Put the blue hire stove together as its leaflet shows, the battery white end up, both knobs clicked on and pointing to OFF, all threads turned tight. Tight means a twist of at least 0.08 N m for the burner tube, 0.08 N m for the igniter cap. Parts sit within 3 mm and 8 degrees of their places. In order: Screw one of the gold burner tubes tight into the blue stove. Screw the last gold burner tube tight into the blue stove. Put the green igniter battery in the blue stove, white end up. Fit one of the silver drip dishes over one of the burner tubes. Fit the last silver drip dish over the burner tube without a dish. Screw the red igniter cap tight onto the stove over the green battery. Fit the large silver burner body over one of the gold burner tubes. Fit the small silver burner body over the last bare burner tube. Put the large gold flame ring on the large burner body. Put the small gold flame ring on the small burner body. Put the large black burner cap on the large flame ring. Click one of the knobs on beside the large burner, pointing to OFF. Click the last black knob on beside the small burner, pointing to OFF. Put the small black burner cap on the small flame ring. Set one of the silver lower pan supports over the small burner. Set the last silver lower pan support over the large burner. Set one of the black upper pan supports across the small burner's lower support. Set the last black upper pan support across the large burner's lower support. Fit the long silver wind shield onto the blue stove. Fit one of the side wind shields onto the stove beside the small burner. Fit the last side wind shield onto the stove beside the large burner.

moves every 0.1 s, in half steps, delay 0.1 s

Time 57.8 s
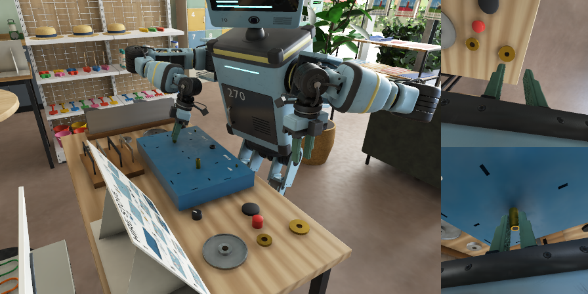C528 R457634525467594492525500403015e415566576 L558603431500600500587500549030e631566442

R500508500500498500515
hold
hold
hold
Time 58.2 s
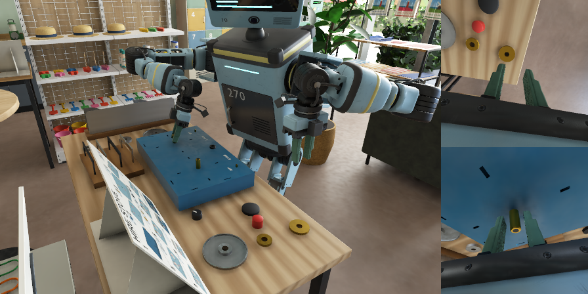C528 R457635525467594491526500403030e415567576 L558603431500600500587500549030e631566442

hold
R500500500504500488500
R500500500507500475500
R501500502508500471500
R501500502507500469500
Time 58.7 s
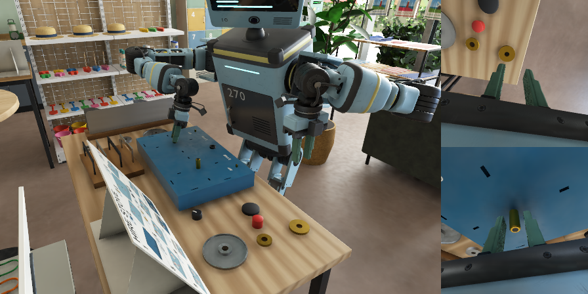C528 R457635525479598495526500403030e414568582 L558603431500600500587500549030e632566442

R502500499507500469500
R502498499506500474500
R500498500503500486500
hold
